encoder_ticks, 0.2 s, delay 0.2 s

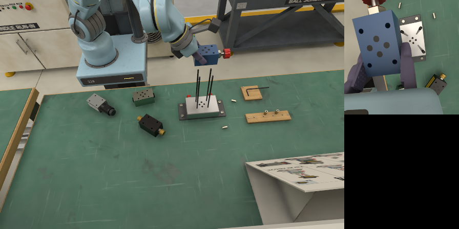R joints -59 22 -23 104 43 52 77, 408 427 244, 0 60 -80, 100 0 0, 46. Torso joints 473. Base. Camera 873 330 654, -56 -1 -83, 6 100 -5
1373,2296,1789,3235,2541,2635,2928,46,473,0,0,2048

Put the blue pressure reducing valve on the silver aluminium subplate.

1411,2344,1769,3183,2554,2696,2867,36,473,0,0,2048
